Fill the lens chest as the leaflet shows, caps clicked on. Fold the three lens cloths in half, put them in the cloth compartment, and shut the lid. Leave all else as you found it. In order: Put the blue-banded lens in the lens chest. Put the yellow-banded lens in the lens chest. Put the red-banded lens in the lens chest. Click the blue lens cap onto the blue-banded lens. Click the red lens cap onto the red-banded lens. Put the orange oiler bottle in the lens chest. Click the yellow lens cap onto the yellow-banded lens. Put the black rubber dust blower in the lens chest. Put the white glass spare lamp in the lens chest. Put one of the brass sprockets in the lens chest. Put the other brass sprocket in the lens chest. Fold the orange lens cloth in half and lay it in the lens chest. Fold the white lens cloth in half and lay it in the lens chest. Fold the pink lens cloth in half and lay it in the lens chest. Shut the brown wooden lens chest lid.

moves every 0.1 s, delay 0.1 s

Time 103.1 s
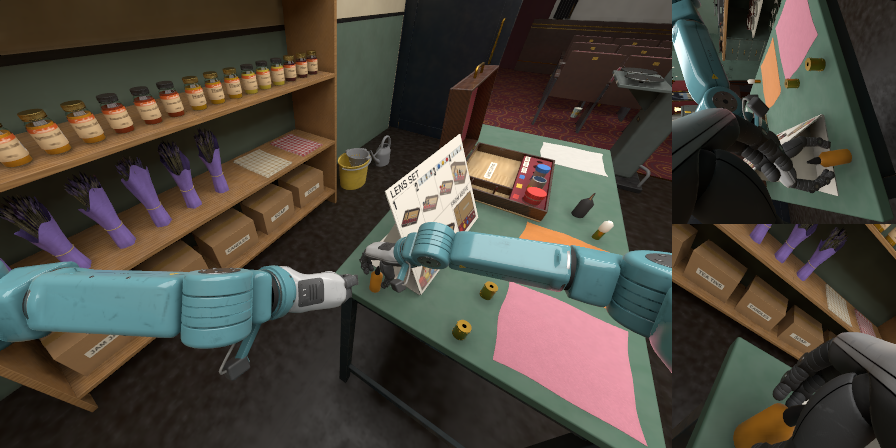C542 R529636349500600501439500580034t515522624i521571625m504571625e603568292 L496599317495574567400500492056t515489625i521418625m504418625e402563285 E495542

Rt500510500i500490500m500493500
Rt500498500i500496500m501500500
Rt500502499i500500499m500499499
Rt501507498i500498499m500497499
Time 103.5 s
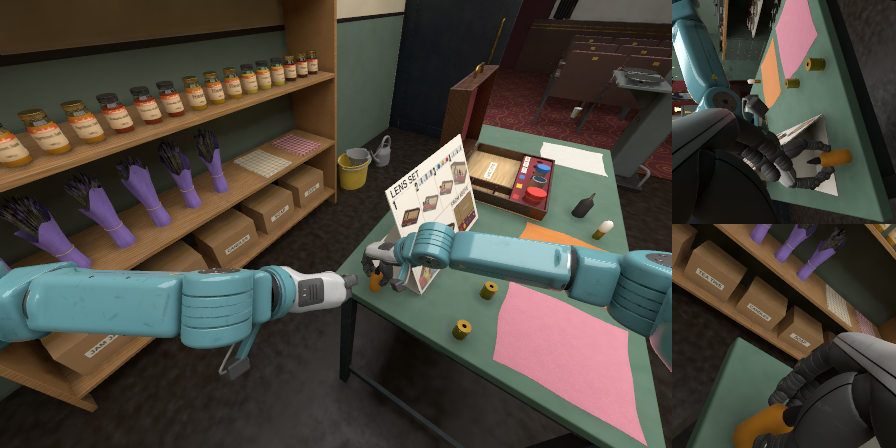C542 R529635349500600501439500580026t515525625i521565626m504566626e603568292 L496599317495574567400500492056t515489625i521418625m504418625e402563286 E495542

Ri500499499m500498499
Ri500497499m500497499
Rt500507498
Ri499496499m500496499
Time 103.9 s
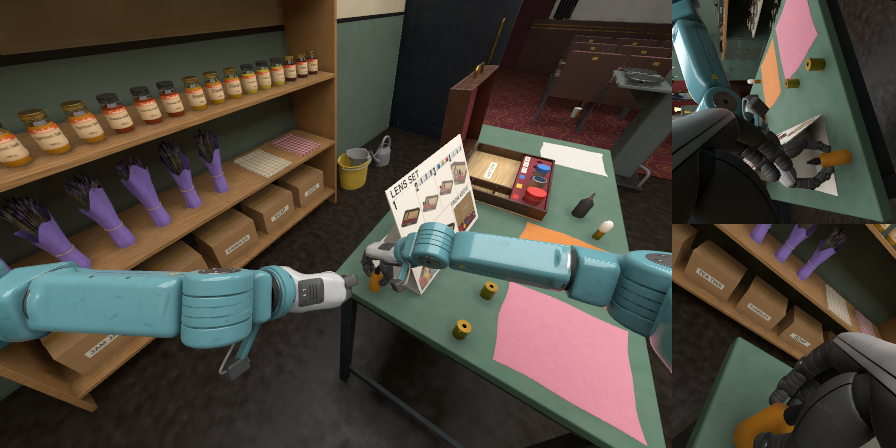C542 R529636349500600501440500580024t516527624i521566625m504566625e603568292 L496599317495574567400500492056t515489625i521418625m504418625e402563286 E495542

hold
Rt500507499
R500499500
R500497500
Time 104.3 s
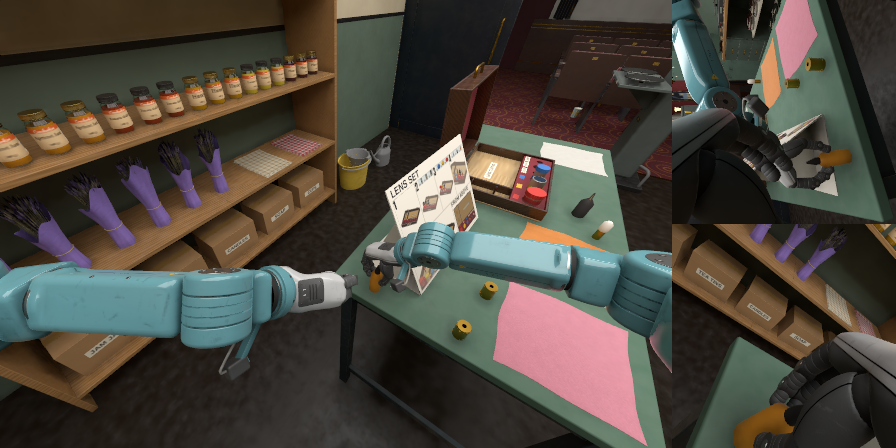C542 R529636349500600501439500580024t515527624i521565625m504566625e603568292 L496599317495574567400500492056t515489625i521418625m504418625e402563285 E495542

R500493500
R500486499
R500479498
R500471497
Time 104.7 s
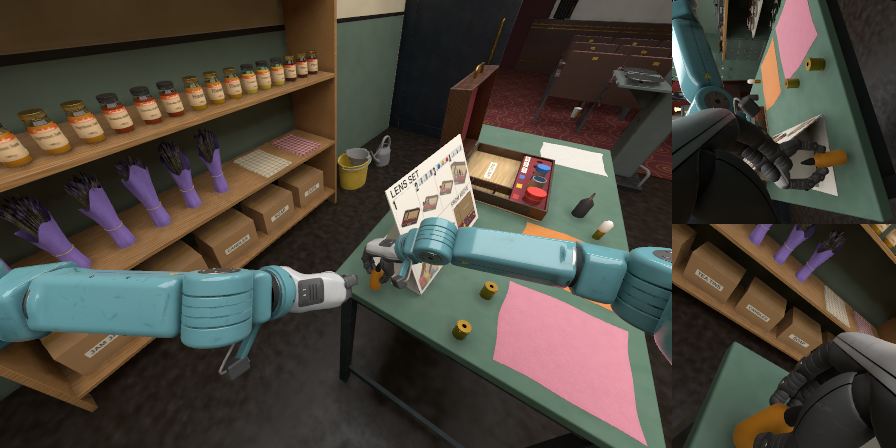C542 R529630349500600501440500580024t515527624i521565625m504566625e604566292 L496599317495574567400500492056t515489625i521418625m504418625e402563285 E495542

R501464496
R504460495e510478500
R507459493499500500500e512477498
R511461491499502500500e514479495
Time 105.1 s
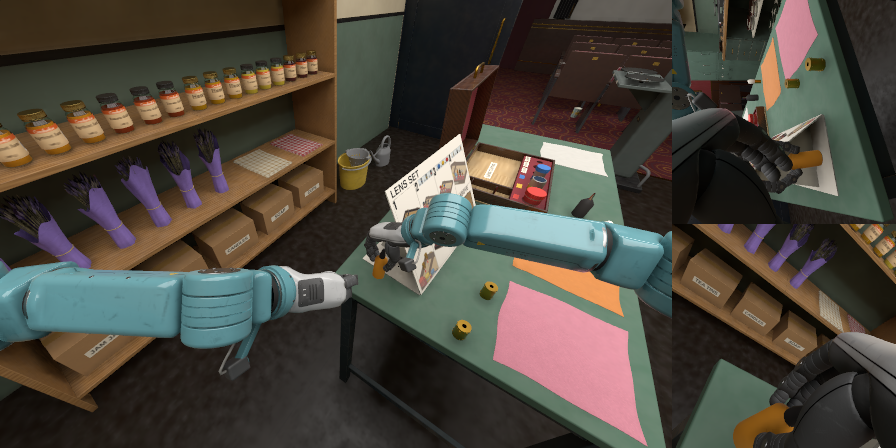C542 R530616347500600501440499580024t515527624i521565625m504566625e607560292 L496599317495574567400500492056t515489625i521418625m504418625e402563285 E495542

R515463490499504500500
R520465489500506500500t499508498i500495499
R524468487500508500500t499507498i500496499
R528471485499510500500t499508498m501496499
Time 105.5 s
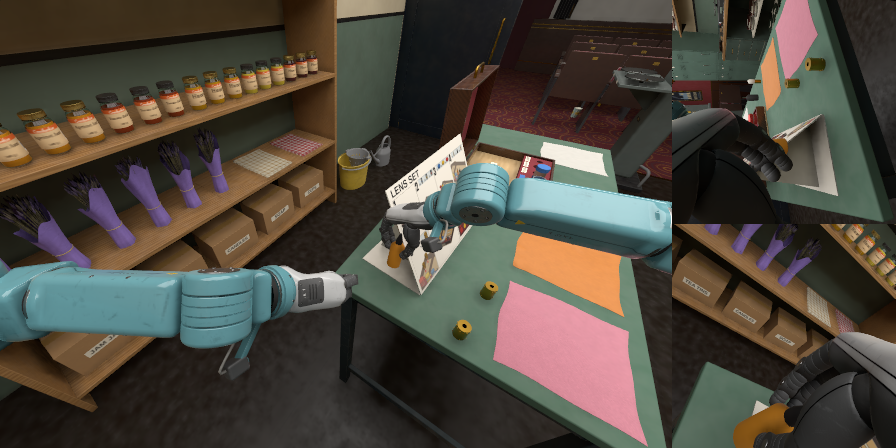C542 R537601343500600500445500584024t515527624i521565625m504566625e614552288 L496599317495574567400500492056t515489625i521418625m504418625e402563285 E495542

R532472484499510500500t500509498i500496499
R533473483500510500500t501510498i500495499
R534474483500510500500t501511497m500495498
R534473483500510500500i500494499
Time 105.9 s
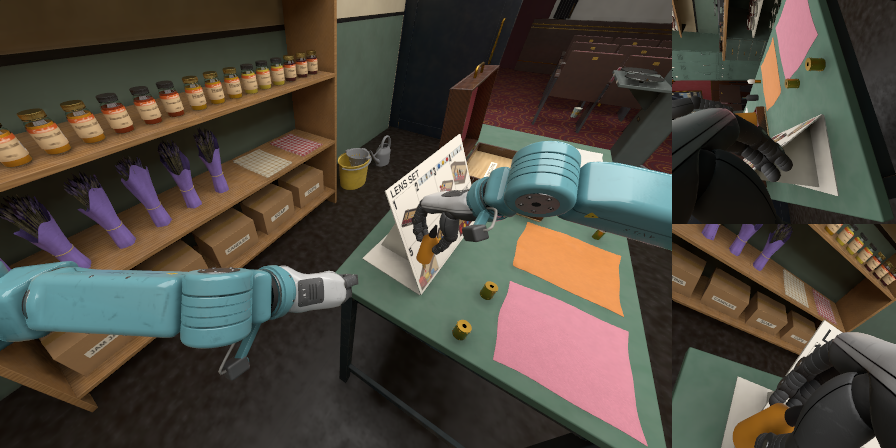C542 R552587335499600501460499591023t515527624i521565625m504566626e625545275 L496599317495574567400500492056t515489625i521418625m504418625e402563286 E495542

R533473483499510499500
R533473483499509499500
R533474484499509500500
R534474484500510500500
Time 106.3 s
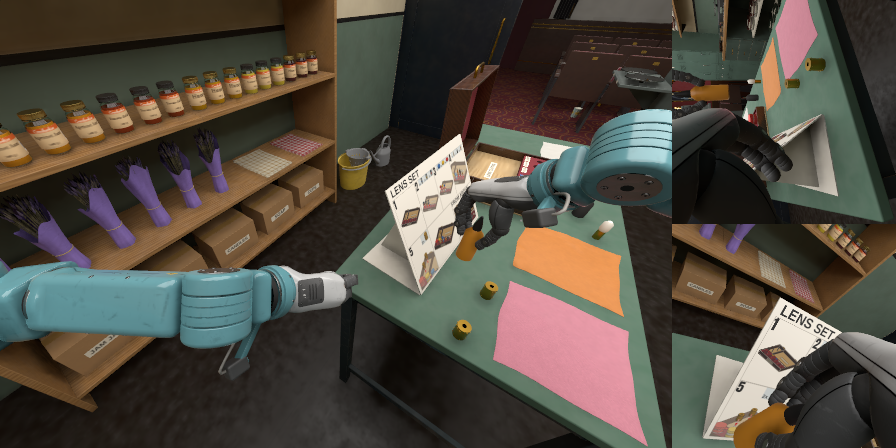C542 R564577328500600500471500596023t515527624i521565625m504566625e631541266 L496599317495574567400500492056t515489625i521418625m504418625e402563285 E495542

R533474483500510500500t501509498i499495498
R531475484500509500500t501506499i499497499m500496499
R528477486499508500500
R524481489499507499500
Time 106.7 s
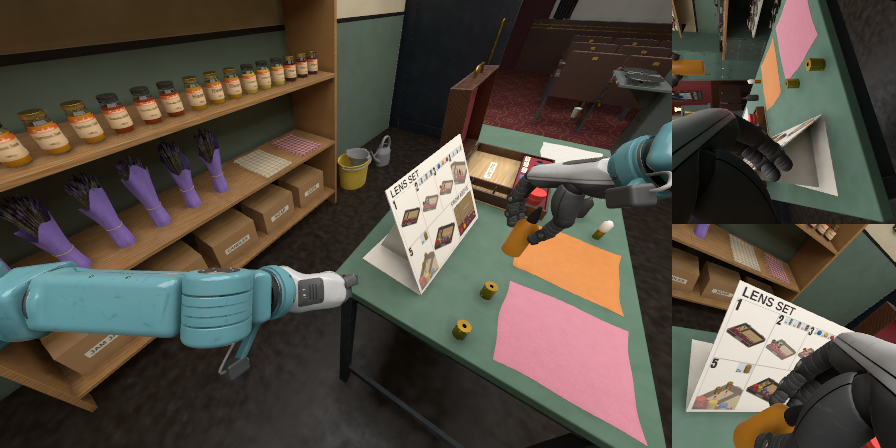C542 R579566321499600500486500599024t515527624i521565625m504566625e636538250 L496599317495574567400500492056t515489625i521418625m504418625e402563286 E495542

R519486491500505499500t500507498
R512490494500503500500
R507494496500502500500
R503497499
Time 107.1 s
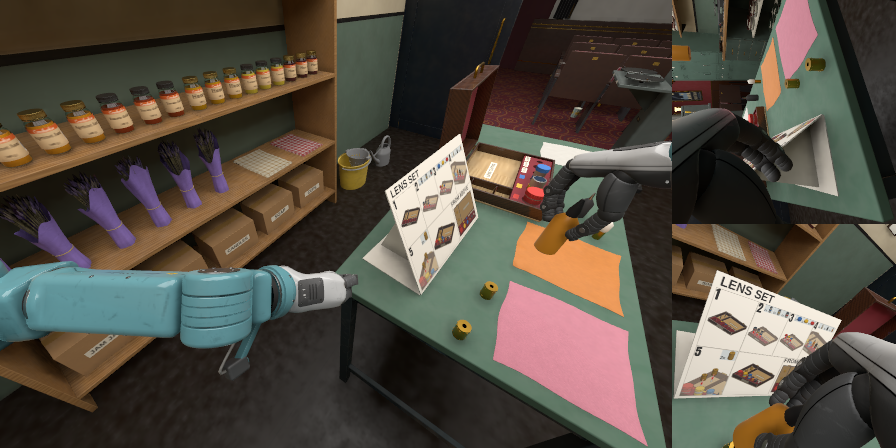C542 R584561318500600500491500600024t515527624i521565625m504566626e637538246 L496599317495574567400500492056t515489625i521418625m504418625e402563286 E495542

hold
hold
hold
B501501498
B502506493
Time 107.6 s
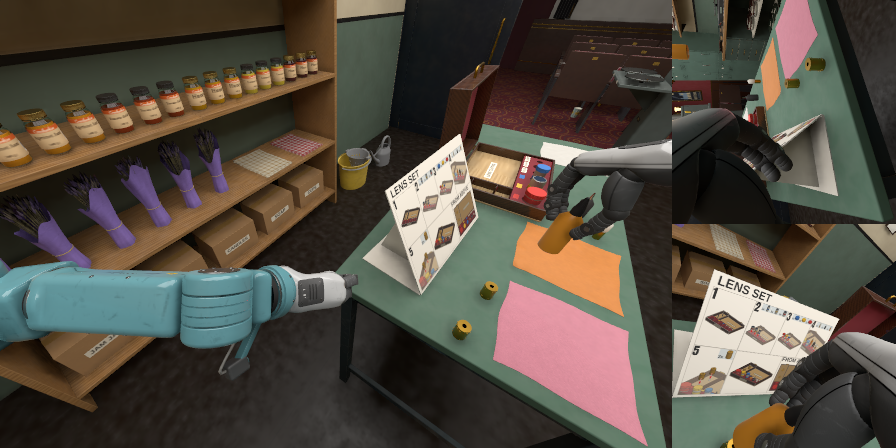C542 R585561318500600500492500600024t515527624i521565625m504566626e637538245 L496599317495574567400500492056t515489625i521418625m504418625e402563285 E495542

B505513487
B509520479
B512526472
B515532465
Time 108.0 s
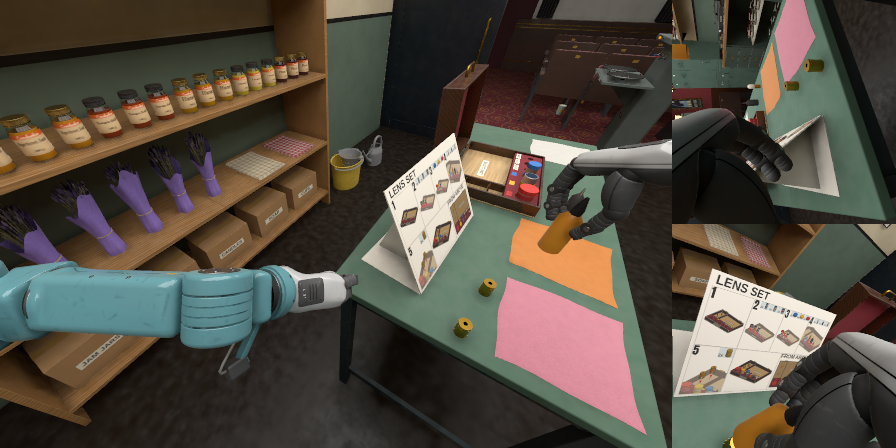C542 R585561318500600500492500600024t515527624i521565625m504566626e637538245 L496599317495574567400500492056t515489625i521418625m504418625e402563286 E495542

R500500500 B518538459
B520543453
B522547448
B525551444
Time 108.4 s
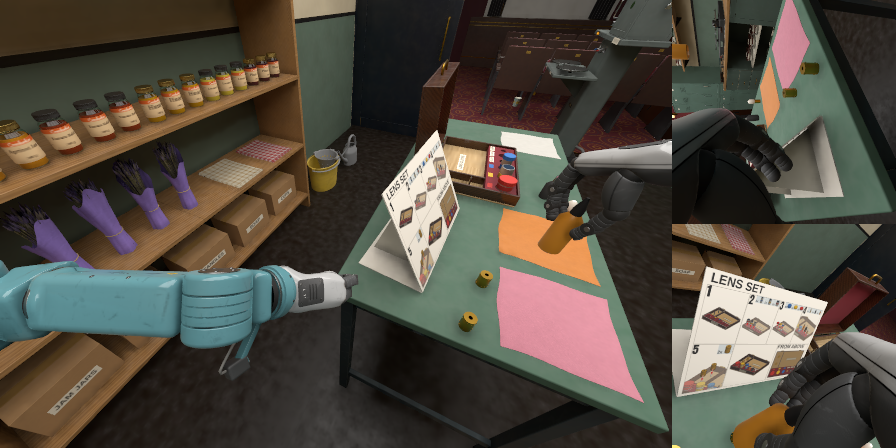C542 R585561318500600500492500600024t515527624i521565625m504566626e639538247 L496599317495574567400500492056t515489625i521418625m504418625e404563283 E495542

B527555440
B529557436
B530560434
B531562432
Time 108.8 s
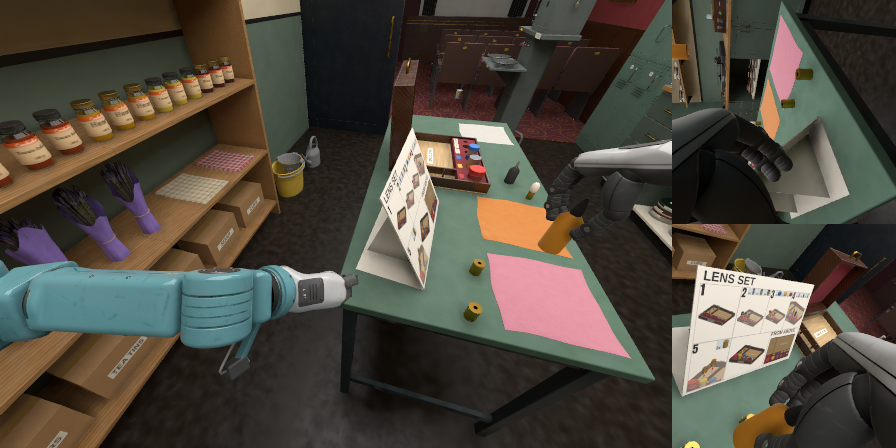C542 R585561318500600500492499600024t515527624i521565625m504566626e637538245 L496599317495574567400500492056t515489625i521418625m504418625e402563286 E495542

B531562431
B531562430
R501501501499501500500 B531562431
B531562432
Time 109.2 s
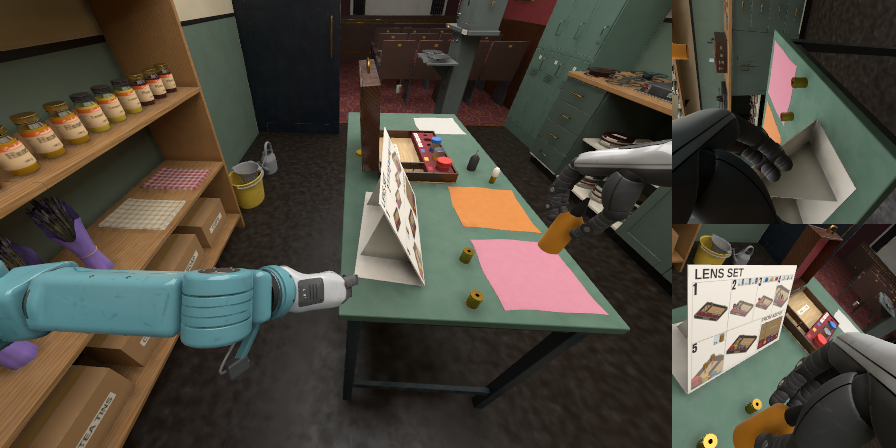C542 R585561318500600500492500600024t515527624i521565625m504566626e637538246 L496599317495574567400500492056t515489625i521418625m504418625e402563286 E495542

B530560434
B529557436
R501500500 B527554440
B525551444
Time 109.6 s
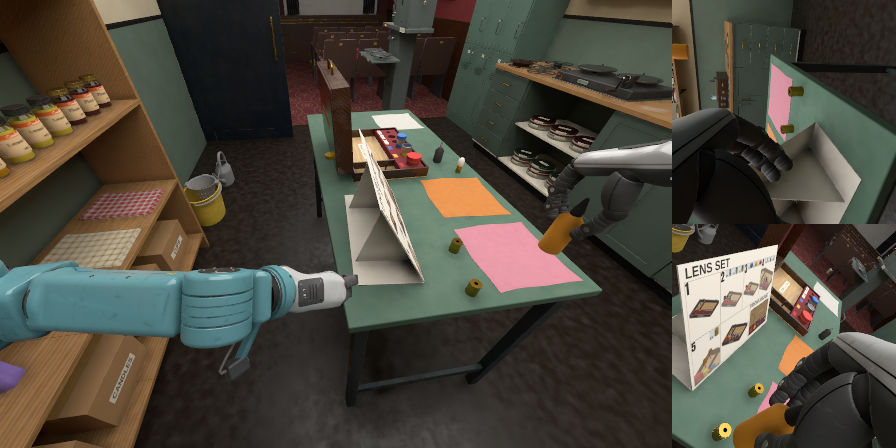C542 R585561318500600500493500600024t515527624i521565625m504566626e639538248 L496599317495574567400500492056t515489625i521418625m504418625e404563282 E495542

B522547449
B520542454
B517537459
B514531465
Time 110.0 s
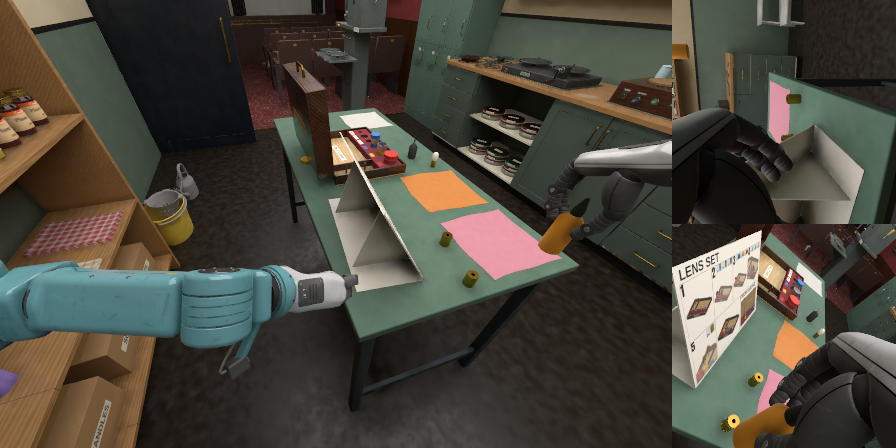C542 R585561318500600500493500600024t515527624i521565625m504566626e639538247 L496599317495574567400500492056t515489625i521418625m504418625e404563283 E495542

B511525473
B509519480
B506513486
B502506493
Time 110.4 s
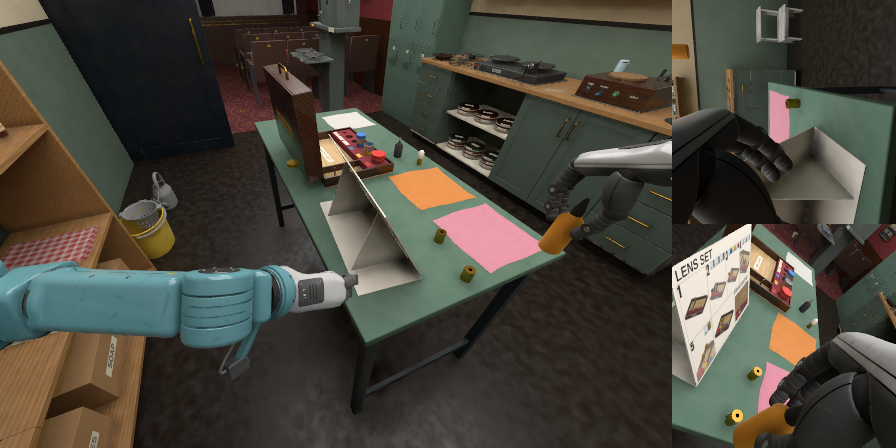C542 R585561318500600500493500600024t515527624i521565625m504566626e638538246 L496599317495574567400500492056t515489625i521418625m504418625e403563285 E495542

B501504496
B502508490
B503517480
B505526471
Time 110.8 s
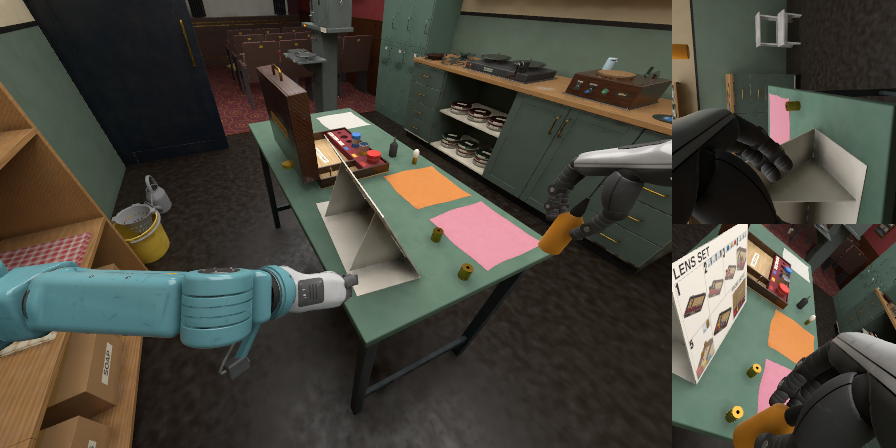C542 R585561318500600500493500600024t515527624i521565625m504566626e637538247 L496599317495574567400500492056t515489625i521418625m504418625e402563285 E495542

B507533462
B510540454
B511546446
B513552440
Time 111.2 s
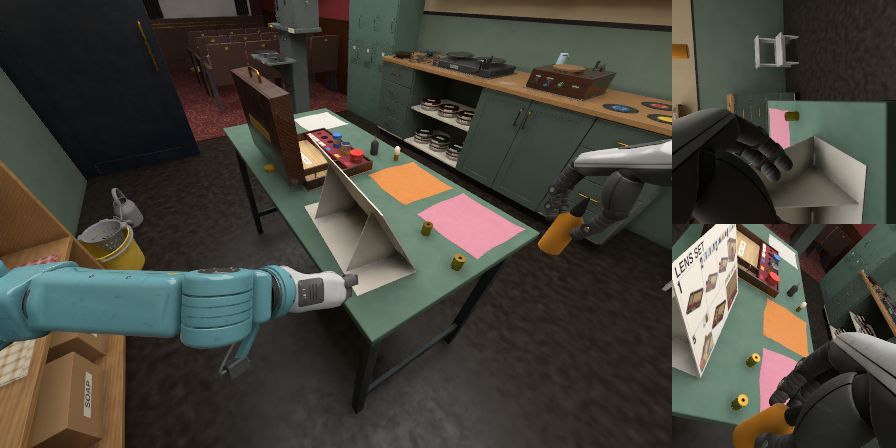C542 R585561318500600500493500600024t515527624i521565625m504566626e638538248 L496599317495574567400500492056t515489625i521418625m504418625e403563283 E495542

B514556434
B516560429
B517563425
B517566423
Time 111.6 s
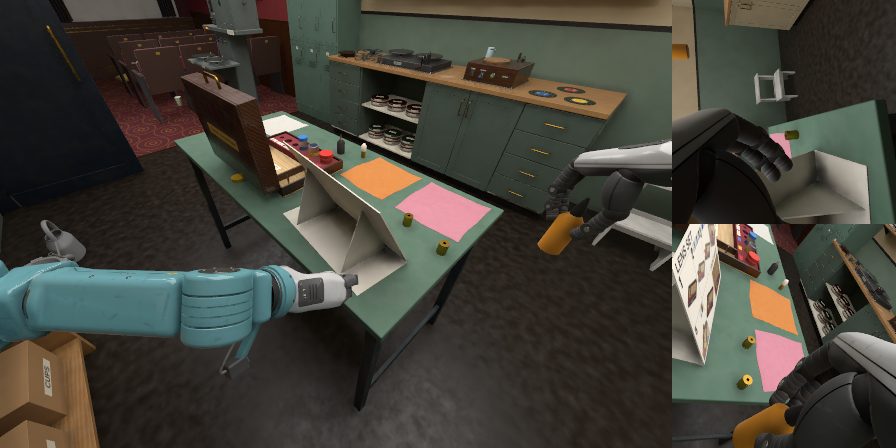C542 R585561318500600500493500600024t515527624i521565625m504566626e639538249 L496599317495574567400500492056t515489625i521418625m504418625e404563282 E495542

B517567422
B518567421
R500500501 B518566422
Rt500507499m501495498 B517564424
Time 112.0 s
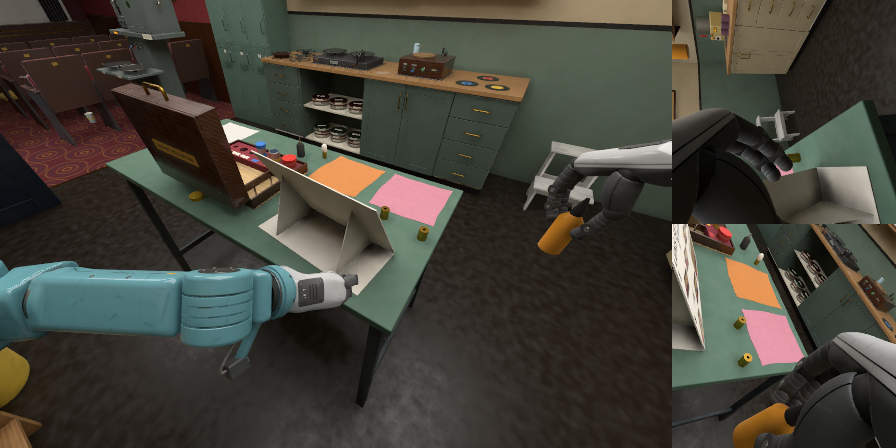C542 R585561318500600500493500600024t515527624i521565625m504566626e640538250 L496599317495574567400500492056t515489625i521418625m504418625e404563282 E495542

B517562427
B516559431
B514554436
B512549442
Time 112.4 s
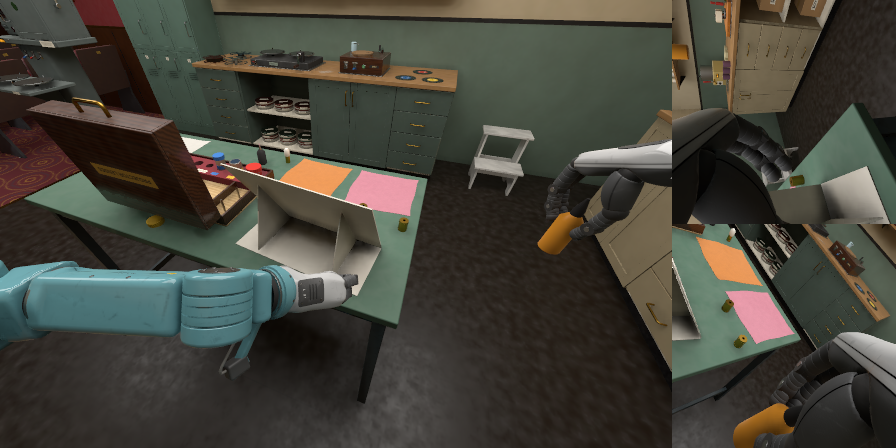C542 R585561318500600500493500600024t515526624i521565625m504565625e639538249 L496599317495574567400500492056t515489625i521418625m504418625e404563283 E495542

B510543449
B508536457
B507529465
B505522474
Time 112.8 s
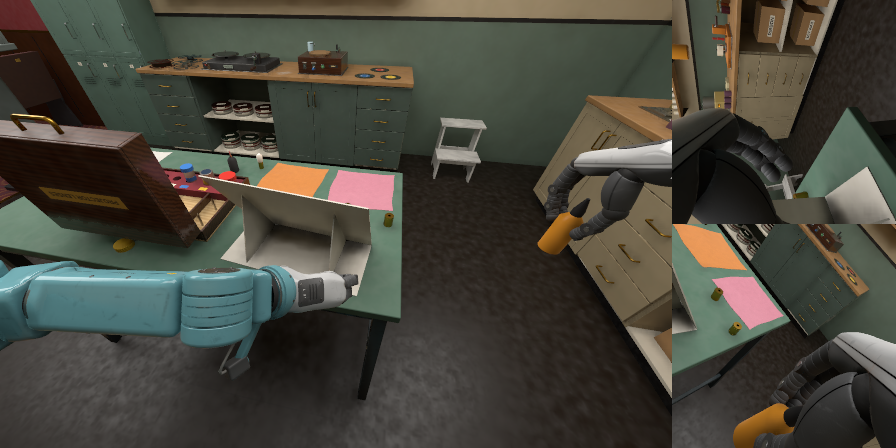C542 R585561318500600500493500600024t515526624i521565625m504565625e637538246 L496599317495574567400500492056t515489625i521418625m504418625e403563286 E495542

B503515483
B501507492
B500503498
B501506500
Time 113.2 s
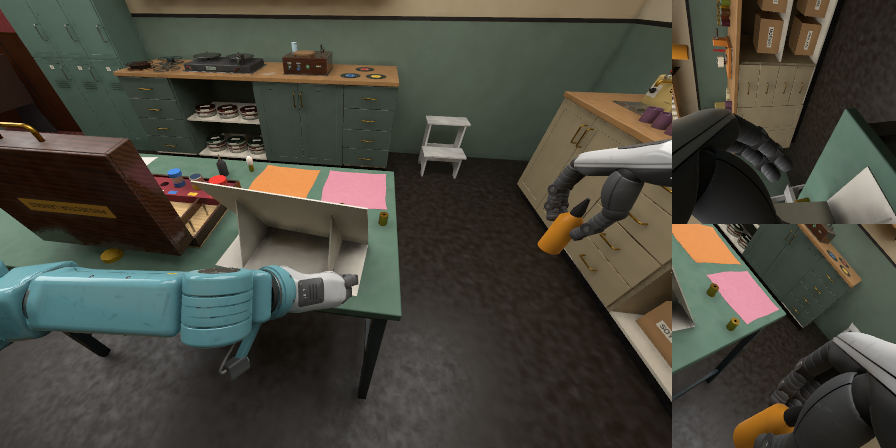C542 R585561318500600500493500600024t515526624i521565625m504565625e637538246 L496599317495574567400500492056t515489625i521418625m504418625e402563286 E495542

B502513498
B503520496
B505526495
B506532495
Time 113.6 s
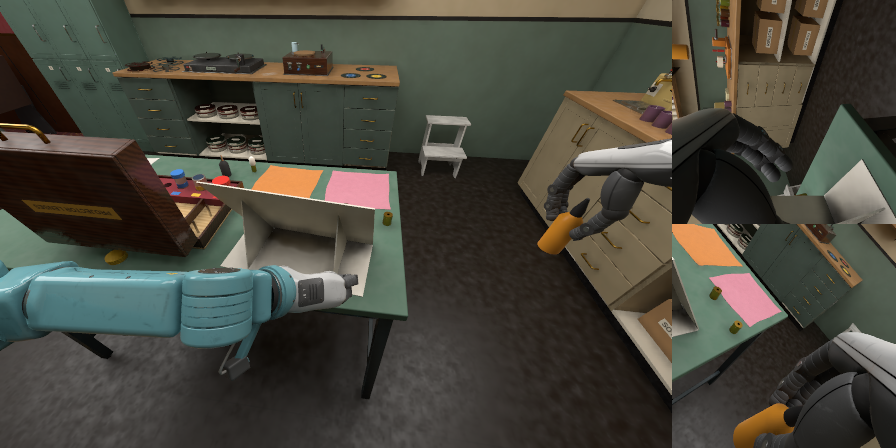C542 R585561318500600500493500600024t515526624i521565625m504565625e637538246 L496599317495574567400500492056t515489625i521418625m504418625e402563286 E495542

B506537494
B507542493
B508547492
B509551491
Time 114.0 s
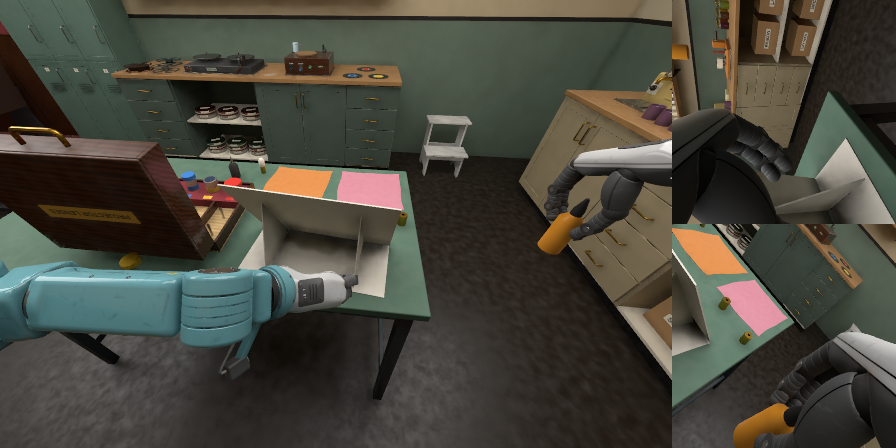C542 R585561318500600500493500600024t515526624i521565625m504565625e639538246 L496599317495574567400500492056t515489625i521418625m504418625e405563285 E495542

B510554490
B511558489
B512562489
B512565489
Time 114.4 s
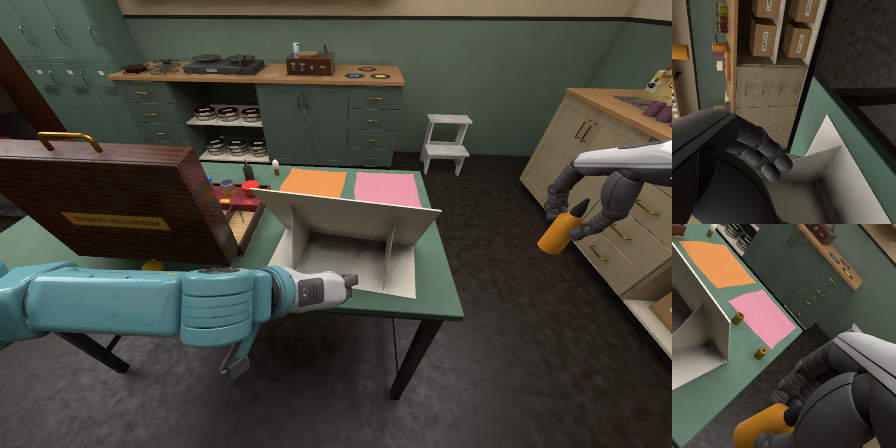C542 R585561318500600500493500600024t515526624i521565625m504565625e640538246 L496599317495574567400500492056t515489625i521418625m504418625e405563285 E495542

B512566488
B512568488
B513570488
B513571488
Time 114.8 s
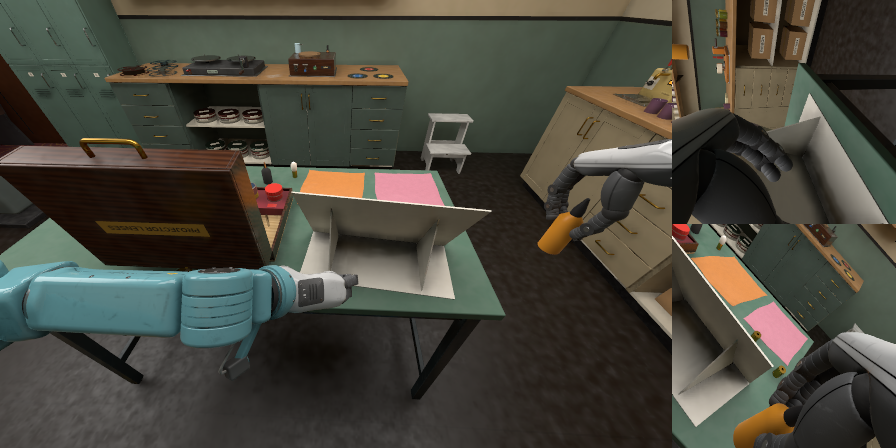C542 R585561318500600500493500600024t515526624i521565625m504565625e636538246 L496599317495574567400500492056t515489625i521418625m504418625e402563286 E495542

B513571487
B513570487
B513570488
B512569488
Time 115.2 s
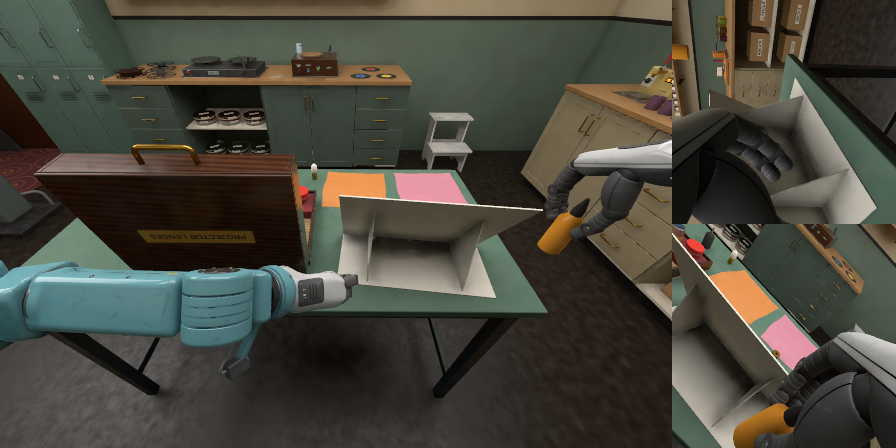C542 R585561318500600500493500600024t515526624i521565625m504565625e636538246 L496599317495574567400500492056t515489625i521418625m504418625e402563286 E495542

B512567488
B512564489
B511561489
B510558490
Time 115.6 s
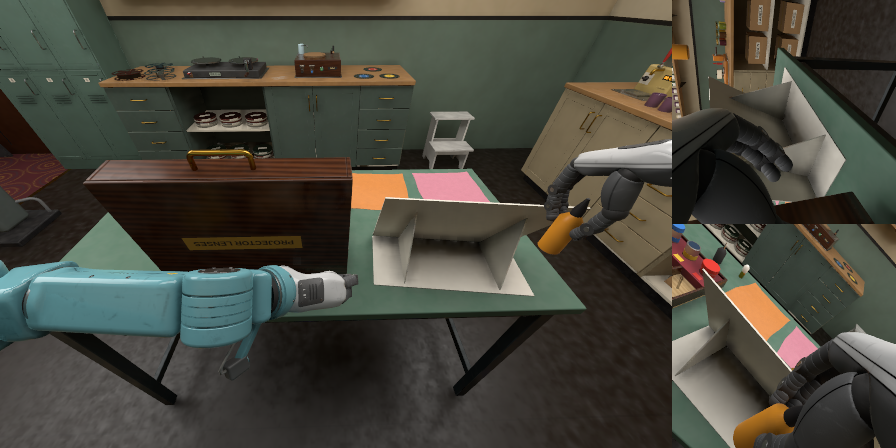C542 R585561318500600500493500600024t515526624i521565625m504565625e640538246 L496599317495574567400500492056t515489625i521418625m504418625e406563285 E495542

B510555490
B509551491
B508546492
B508541493
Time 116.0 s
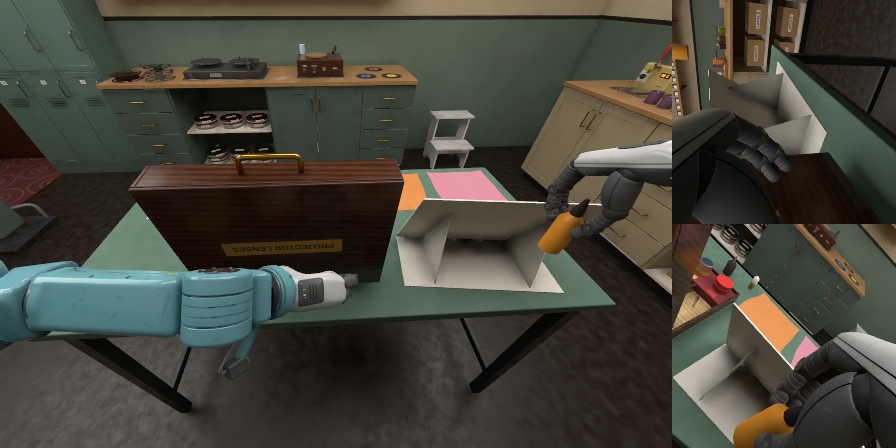C542 R585561318500600500493500600024t515526624i521565625m504565625e637538246 L496599317495574567400500492056t515489625i521418625m504418625e403563285 E495542

B507537493
B505531494
B504525496
B504520497
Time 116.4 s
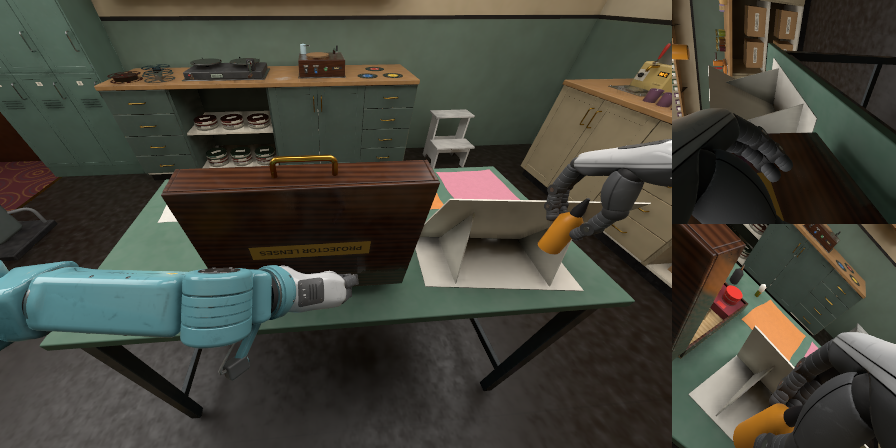C542 R585561318500600500493500600024t515526624i521565625m504565625e637538246 L496599317495574567400500492056t515489625i521418625m504418625e403563286 E495542

B503514498
B501508498
Rt501507498m500496498
hold
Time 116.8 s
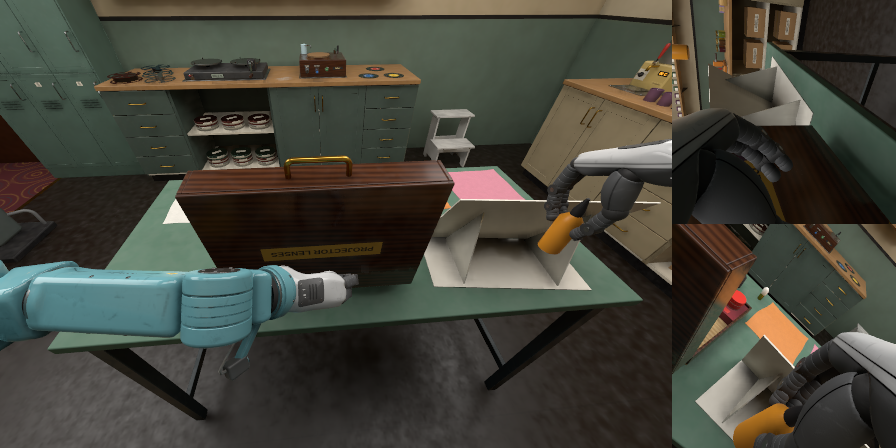C542 R585561318500600500493500600024t515526624i521565625m504565625e637538246 L496599317495574567400500492056t515489625i521418625m504418625e403563286 E495542

hold
hold
hold
hold
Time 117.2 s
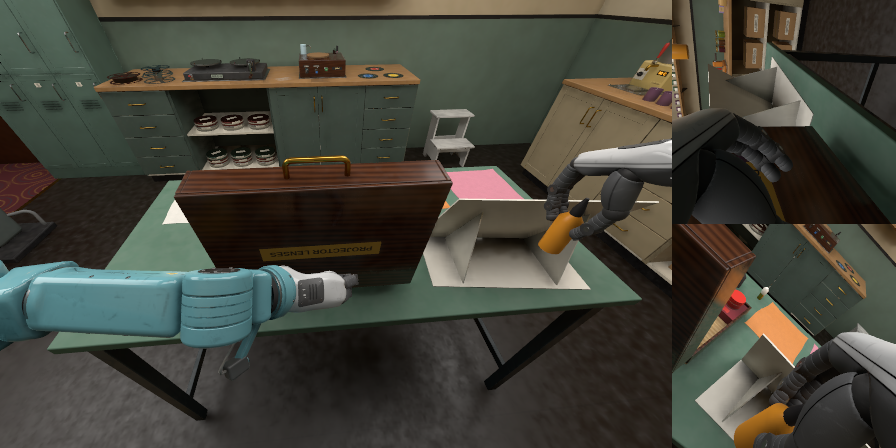C542 R585561318500600500493500600024t515526624i521565625m504565625e637538246 L496599317495574567400500492056t515489625i521418625m504418625e402563285 E495542

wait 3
Lt500501500i500497501m500502500
Lt500508501i498490501m500516492
Lt500516500i496484500m501532475
Lt500519499i495485499m501534459
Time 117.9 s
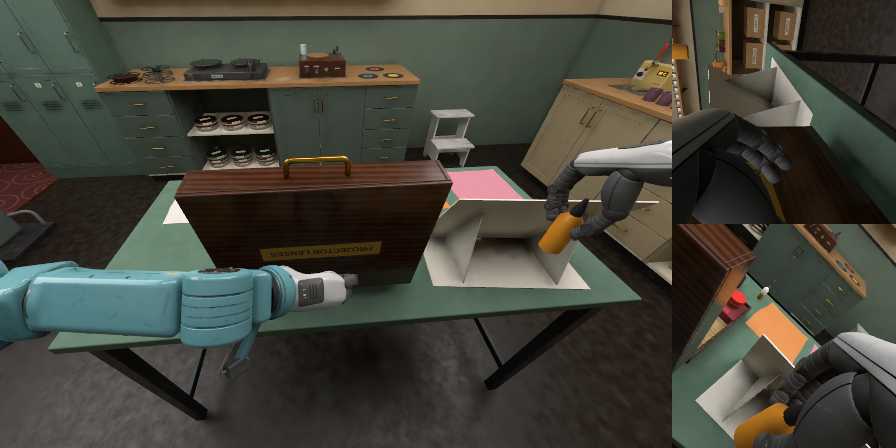C542 R585561318500600500493500600024t515526624i521565625m504565625e637538246 L496599317495574567400500492058t515491625i520414626m504423623e402563286 E495542

Lt500515498i498486498m499520461
hold
Li498496498
Lm501500496
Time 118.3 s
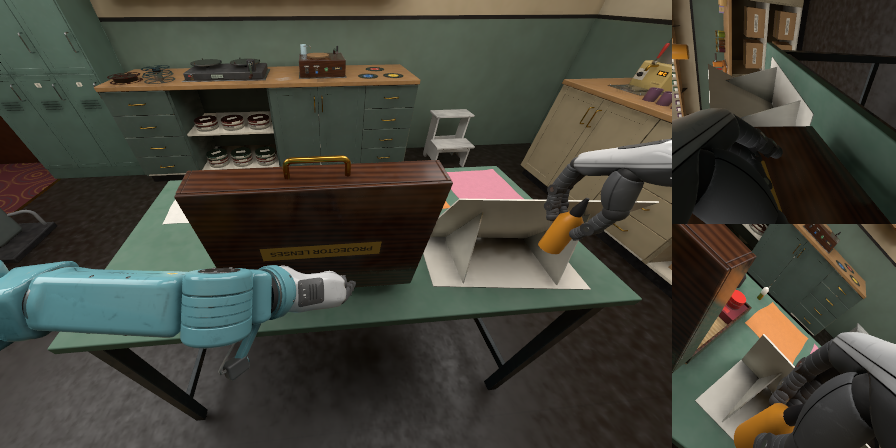C542 R585561318500600500493500600024t515526624i521565625m504565625e637538246 L496599317495574567400500492070t515511623i517396625m505456577e402563286 E495542

hold
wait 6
Lt500497501i499500500
L500503501t500490501i500505500
L499506502t500485501i500511500
